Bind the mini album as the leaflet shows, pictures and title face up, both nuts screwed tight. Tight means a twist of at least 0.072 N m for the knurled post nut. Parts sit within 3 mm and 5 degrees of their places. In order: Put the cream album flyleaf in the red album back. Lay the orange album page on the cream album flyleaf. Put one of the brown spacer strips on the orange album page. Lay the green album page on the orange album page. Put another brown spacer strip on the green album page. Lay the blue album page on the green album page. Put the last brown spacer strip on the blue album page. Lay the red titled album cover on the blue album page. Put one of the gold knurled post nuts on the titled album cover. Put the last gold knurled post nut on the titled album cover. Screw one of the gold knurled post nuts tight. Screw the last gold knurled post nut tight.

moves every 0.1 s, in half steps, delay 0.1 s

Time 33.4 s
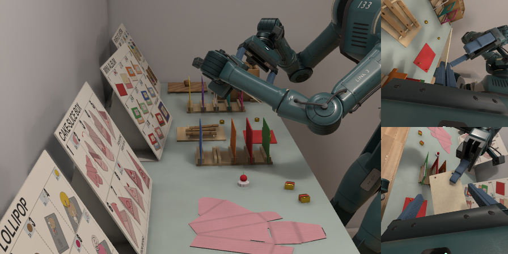C517 R544602702467558426426435482110e594613796 L535604692536545581562423515001e579604616

hold
R497506487
R493512476
R489516467502498498500
R487520465e485512464
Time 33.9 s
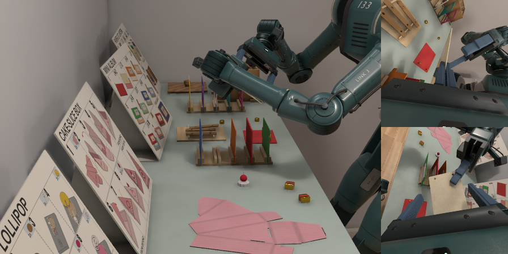C517 R543604699467559426426436482110e592614792 L535604692536545581562423515001e579604616

R483522472
R487522483
R491512494
hold
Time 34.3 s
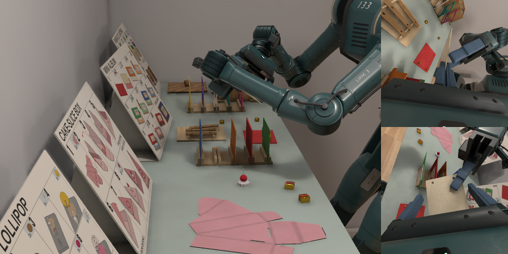C517 R540608693468559426425436481110e591616788 L535604692536545581562423515001e579604616

hold
R500500500500500500480
R500500500
hold
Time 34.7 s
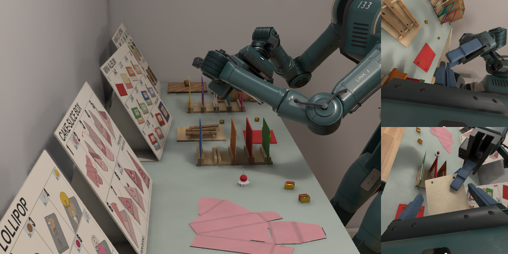C517 R539608693468559426425436481103e591616788 L535604692536545581563423515001e579604616

hold
hold
hold
L500500500500500500515
hold
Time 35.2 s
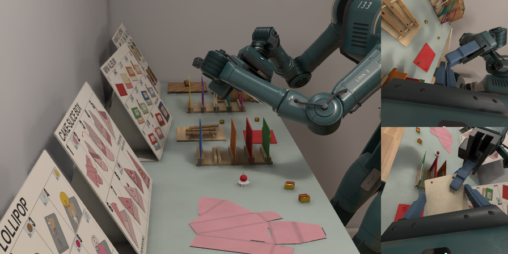C517 R539608693468559426425436481093e591616788 L535604692537545581562423515001e579604616

hold
hold
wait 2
L495496493500500500510
L490488479
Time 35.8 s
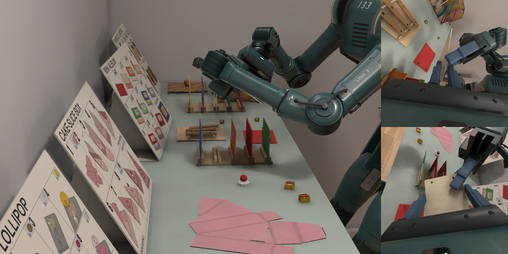C517 R539608693468559426425436481093e591616788 L535604692537545581562423515016e579604616

L482478459500500502500
L474470439
R502504502500502498500 L476476430498502510500
R506510511500504492500 L485496434497504524500e506474454
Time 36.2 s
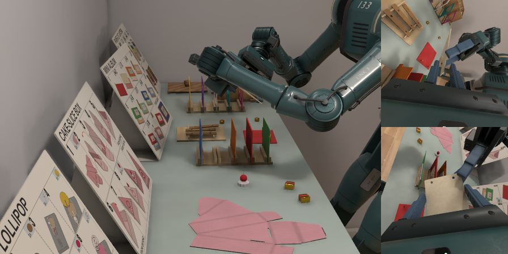C517 R539608693468559426425436481093e591616788 L532600684536546581563424515026e577601613

R511522523501506484500 L494514440497508532500e517484450
R516534532503508474500 L499520445497508534500
R518540539503510468500 L501524449495508534500
R521544543503512466500 L498524451495508534500
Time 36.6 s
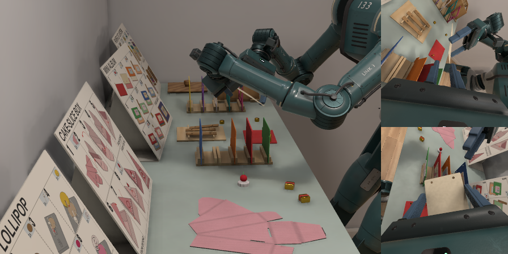C517 R542614699473565429416448484093e595617792 L530602669528556578580441513026e582597602

R523546546505512466500 L498524451495510534500
R523546546506512464500 L498522451496510536500
R523546544504512464500 L499522449496508536500
R523546544504512464500 L501522449495508534500
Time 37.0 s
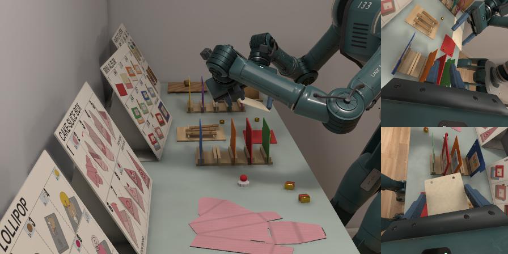C517 R547623709485572433404472492093e600616798 L530607659517564575593465509026e588598595

R523546544503512466500 L500522451495508534500
R522546541505512468500 L498520451497508534500
R516544532503510474500 L497524456497508532500
R509540516 L499532467496508530500
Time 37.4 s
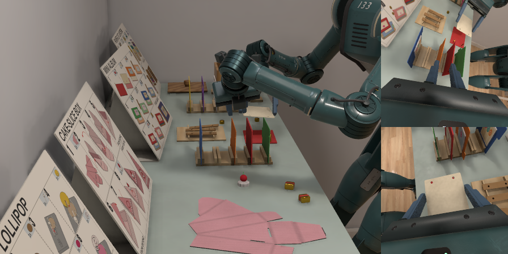C517 R552633717497576436400496500093e606616802 L529611648504569572599490504026e596598588

R503532507501502496500e515510497 L499536487497506524500
R502518502 L498534508
L499524516
L499512512500500500500
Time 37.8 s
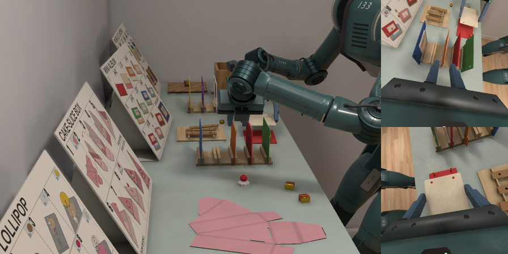C517 R552639719499577436400500502093e608617802 L529618646497570571600504501026e600601587

R500500500
hold
hold
R500500500500500498500
hold
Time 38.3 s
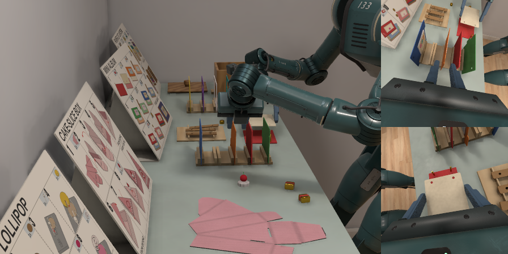C517 R552639719499577436400500502093e608617802 L529619648497570571600504501026e600601588

hold
R501502488 L500510510
R499506477 L499524522498498500500
R499508467 L498538536
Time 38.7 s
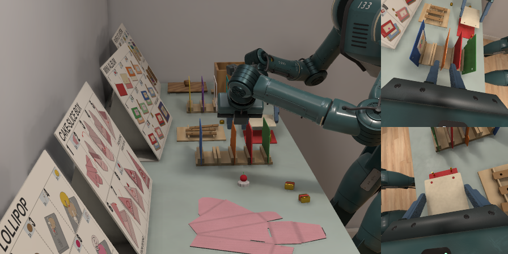C517 R552639717499577436400500502093e607618800 L529621650497571571600503501026e600602589

R500510461500500502500 L498542540
R500508463 L498538538e499524524
R498506473 L500530529
R499508485 L501518516
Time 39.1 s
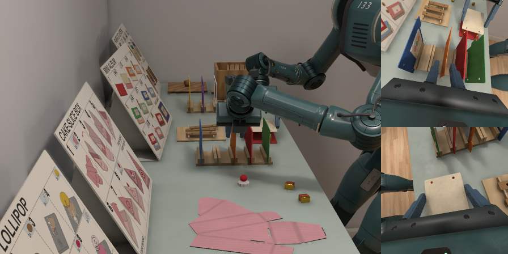C517 R552641709499577436400500501093e604620795 L529629657496571570600503502026e599607593

R499510496 L499506506500500502500
R500510498
R502510500
R502506500
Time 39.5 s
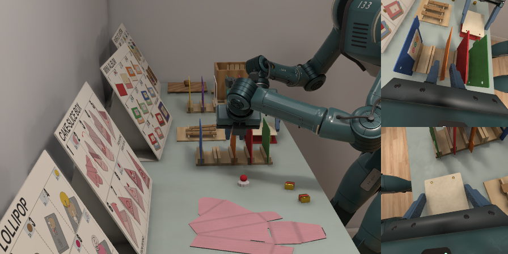C517 R552643709499577436400500502093e605621794 L528630658496571570600504502026e599607593

R500502500
hold
L500500500500500500474
hold
R500500500
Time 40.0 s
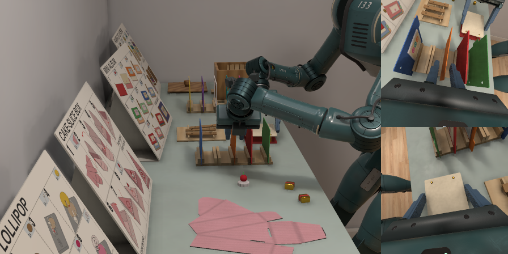C517 R552644709499577436400500502093e605621794 L529630658496571570600504502019e599607593

hold
hold
hold
hold
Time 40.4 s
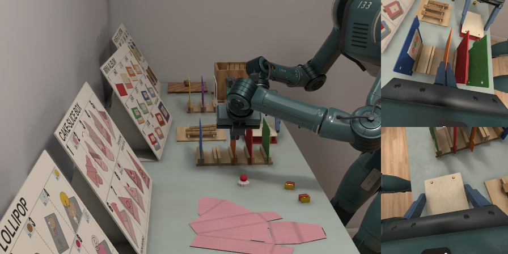C517 R552644709499577436400500502093e605621794 L529630658496571570600504502001e599607593

hold
R500504500
R500508500500498498500
R500510500
R498510500
R500512500
